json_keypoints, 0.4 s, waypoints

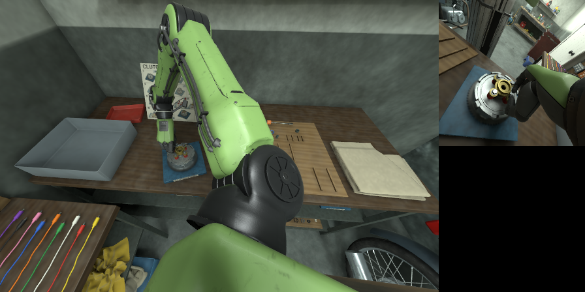R 424 -345 94, 0 1 -100, -43 90 1, 5, tips 18 33 106, 18 62 108, 6 44 74, -10 40 66. Base. Head -66 52. Camera 81 -69 611, 25 -56 -79, -91 -41 0
{"arm": {"points": [424.4, -346.8, 213.7, 429.4, -356.7, 93.5, 418.8, -334.3, 93.8], "thumb": [17.9, 33.0, 105.8], "index": [18.1, 62.0, 108.3], "middle": [6.3, 43.6, 73.8], "ring": [-10.0, 40.1, 65.9]}, "base": [0.0, 0.0, 0.000], "head": [-1.153, 0.909]}

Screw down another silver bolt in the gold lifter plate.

{"arm": {"points": [424.4, -347.3, 214.1, 428.4, -355.3, 94.1, 419.8, -337.3, 94.2], "thumb": [17.4, 36.5, 106.8], "index": [18.1, 57.0, 108.3], "middle": [6.3, 43.6, 74.0], "ring": [-10.0, 40.0, 65.5]}, "base": [0.0, 0.0, -0.001]}
